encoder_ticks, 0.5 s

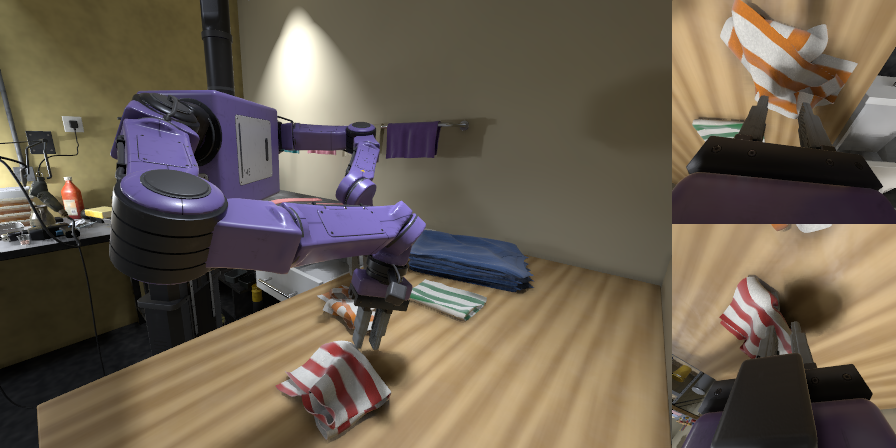R joints 60 54 101 106 -68 -113 -22, 431 -242 889, -20 -9 -98, 91 34 -22, 22. L joints 92 11 69 103 -72 -90 169, 406 -17 916, 9 10 -99, -75 66 0, 44. Torso joints 830. Base. Camera 450 -720 1230, -15 95 -26, 99 16 1
2730,2668,3196,3259,1280,760,1797,22,3092,2176,2833,3220,1232,1021,3972,44,830,0,0,2048

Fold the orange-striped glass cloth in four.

2752,2708,3255,3234,1244,836,1911,22,3058,2026,2862,3047,1275,1025,3943,44,829,0,0,2048
